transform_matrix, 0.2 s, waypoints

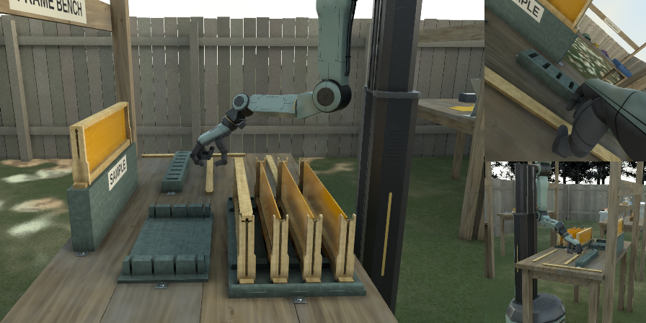R 476 -116 24, 3 0 -100, 99 16 3, 23, tips 23 27 128, 22 85 130, 8 52 89, -13 48 80. Base. Camera 210 1367 440, 9 -96 -26, -100 -10 0
matrix: -0.159 0.987 0.033 0.476 0.987 0.159 0.005 -0.116 0.000 0.033 -0.999 0.024; gripper: 0.023; thumb: 0.023 0.027 0.128; index: 0.022 0.085 0.130; middle: 0.008 0.052 0.089; ring: -0.013 0.048 0.080
base: 0.000 0.000 0.000

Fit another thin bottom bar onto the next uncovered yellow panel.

matrix: -0.158 0.987 0.034 0.476 0.987 0.158 0.003 -0.115 -0.002 0.034 -0.999 0.018; gripper: 0.022; index: 0.023 0.085 0.130; middle: 0.008 0.053 0.089
